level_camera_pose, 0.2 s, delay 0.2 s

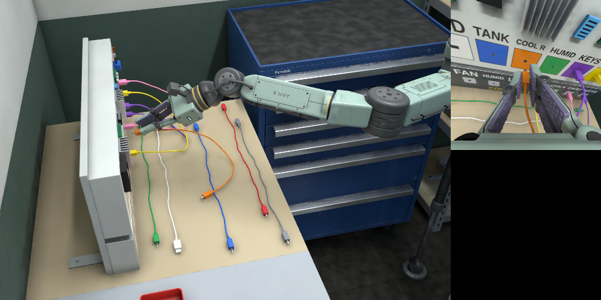R -221 731 1026, -89 46 -5, -19 -27 94, 12. Base. Camera 914, -2 62 78, 100 3 0
R445683507411546495481473594012 B500500500

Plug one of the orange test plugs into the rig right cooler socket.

R444683506412546494480475595000
